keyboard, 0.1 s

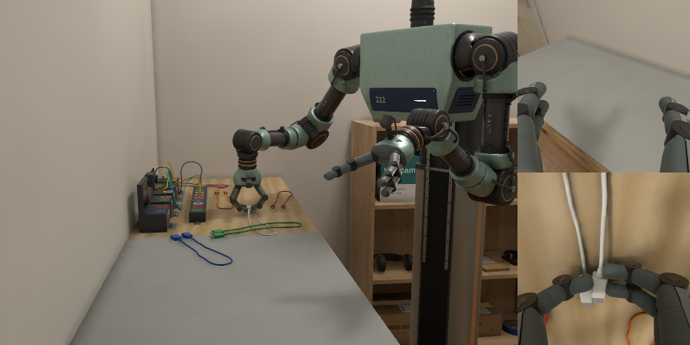R -42 415 1656, -1 99 12, -99 0 -13, 9, tips 0 -19 129, 12 7 131, -12 9 131. L 192 193 1009, -75 41 -52, -57 0 82, 126, tips 0 75 145, 12 -74 147, -12 -74 147. Base. Camera 1228, 0 17 99, 100 1 0

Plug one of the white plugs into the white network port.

R> a5 w3 x9
